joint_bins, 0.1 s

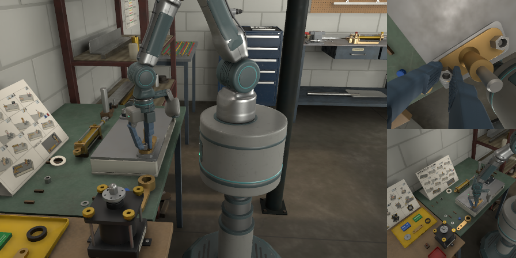R joints -35 21 134 -1 25 -97, 339 211 925, -1 -1 -100, -73 -68 1, 18. Torso joints 207. Base. Camera 69 1198 1441, 10 -91 -41, -99 -11 0

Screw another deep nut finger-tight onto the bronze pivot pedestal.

127 128 127 129 129 171 0 128 128 128 128
